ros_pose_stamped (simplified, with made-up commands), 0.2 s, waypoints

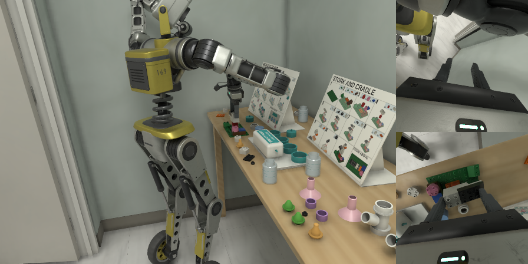R 346 -89 100, 9 11 -99, 60 79 14, 78. L 156 204 352, -49 38 -78, 9 92 39, 46. Base. Camera -743 -1012 552, 62 69 -36, 72 -69 -9
right_pose: {position: {x: 0.3461, y: -0.0894, z: 0.1004}, orientation: {x: 0.317, y: 0.946, z: 0.067, w: 0.023}}
right_gripper: {position: 0.0781}
left_pose: {position: {x: 0.1560, y: 0.2037, z: 0.3520}, orientation: {x: 0.009, y: -0.944, z: -0.205, w: 0.257}}
left_gripper: {position: 0.0457}
base: {forward: 0.0000, left: 0.0000, turn_left: 0.000}

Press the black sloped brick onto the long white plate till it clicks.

right_pose: {position: {x: 0.3438, y: -0.0930, z: 0.0973}, orientation: {x: 0.316, y: 0.942, z: 0.104, w: 0.035}}
right_gripper: {position: 0.0763}
left_pose: {position: {x: 0.1558, y: 0.2044, z: 0.3521}, orientation: {x: 0.006, y: -0.944, z: -0.205, w: 0.257}}
